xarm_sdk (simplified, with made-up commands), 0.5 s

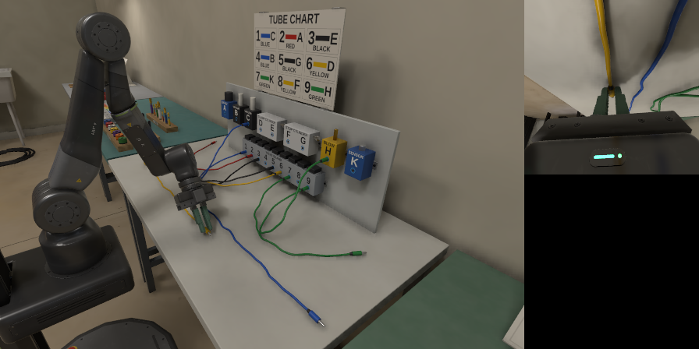R 389 -154 886, 1 -58 -82, 100 3 -1, 11. Base. Camera 106 -821 1422, 53 72 -45, 81 -59 1
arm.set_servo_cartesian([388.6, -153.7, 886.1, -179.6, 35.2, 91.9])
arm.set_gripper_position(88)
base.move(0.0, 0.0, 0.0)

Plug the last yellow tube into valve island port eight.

arm.set_servo_cartesian([464.2, -154.8, 956.3, -179.7, 34.9, 109.1])
arm.set_gripper_position(3)
